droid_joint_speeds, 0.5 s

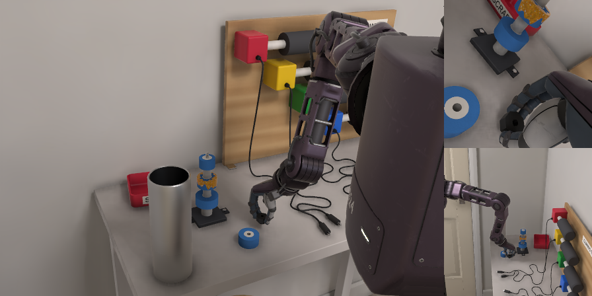R joints 55 94 -133 112 -20 -48 150, 184 -481 36, 0 0 -100, 66 -75 0, 20, tips 13 22 104, 20 55 106, 5 55 106, -8 36 47, -18 35 43. Torso joints 852. Base. Camera 255 379 642, 3 -89 -45, -100 -4 2

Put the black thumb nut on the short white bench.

[-0.04, -0.12, -0.04, -0.10, -0.04, -0.03, 0.15, 0.93, 0.000, 0.000, 0.000, 0.000, 0.000, 0.000, 0.000, 0.000, 0.000, 0.000, 0.000, 0.000, 0.000, 0.000, 0.000, 0.000, 0.000, 0.000, 0.000]
